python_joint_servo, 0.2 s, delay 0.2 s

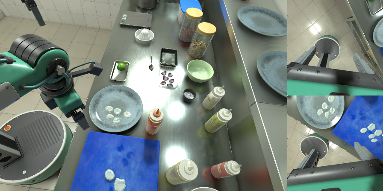R joints 6 110 -7 114 108 -81 20, 431 -523 246, 0 0 -100, 0 -100 0, 110. L joints 103 7 -82 93 103 -98 88, 493 -91 304, 0 0 -100, 0 -100 0, 110. Torso joints 707. Camera 435 -794 672, 38 38 -84, 78 -62 7
right.servo_j([0.111, 1.927, -0.130, 1.981, 1.892, -1.420, 0.343])
right.gripper.move(0.110)
left.servo_j([1.792, 0.116, -1.437, 1.629, 1.799, -1.711, 1.543])
left.gripper.move(0.110)
torso.move(0.707)

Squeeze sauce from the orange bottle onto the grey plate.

right.servo_j([0.129, 1.922, -0.150, 1.987, 1.866, -1.397, 0.355])
right.gripper.move(0.079)
left.servo_j([1.792, 0.116, -1.437, 1.628, 1.800, -1.713, 1.542])
